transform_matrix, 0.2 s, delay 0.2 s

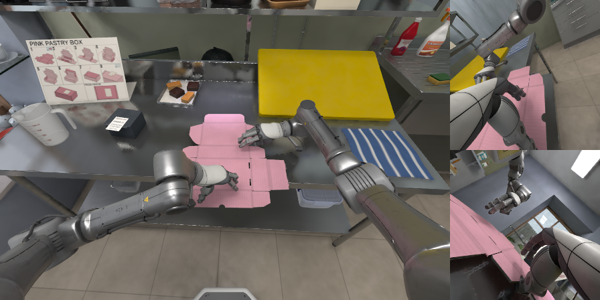R 675 -88 887, 8 72 -69, -35 67 66, 50, tips 13 18 134, 26 84 135, 6 84 135, -11 43 72. L 449 23 896, 3 -1 -100, -47 88 -2, 104, tips 9 10 133, 26 -112 135, 7 -113 135, -11 -43 71. Base. Head 0 49. Camera 134 0 1476, 66 0 -75, 0 -100 0
right matrix: -0.935 -0.347 0.076 0.675 -0.188 0.665 0.723 -0.088 -0.301 0.661 -0.687 0.887; gripper: 0.050; thumb: 0.013 0.018 0.134; index: 0.026 0.084 0.135; middle: 0.006 0.084 0.135; ring: -0.011 0.043 0.072
left matrix: -0.882 -0.470 0.028 0.449 -0.470 0.883 -0.007 0.023 -0.022 -0.019 -1.000 0.896; gripper: 0.104; thumb: 0.009 0.010 0.133; index: 0.026 -0.112 0.135; middle: 0.007 -0.113 0.135; ring: -0.011 -0.043 0.071
base: 0.000 0.000 0.000
head: 0.001 0.850

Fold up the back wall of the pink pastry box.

right matrix: -0.935 -0.347 0.076 0.675 -0.189 0.665 0.722 -0.088 -0.301 0.661 -0.687 0.887; gripper: 0.049; index: 0.026 0.083 0.135; ring: -0.011 0.043 0.071
left matrix: -0.956 -0.254 0.149 0.518 -0.258 0.966 -0.009 0.028 -0.142 -0.047 -0.989 0.899; ring: -0.011 -0.044 0.071
head: 0.004 0.850
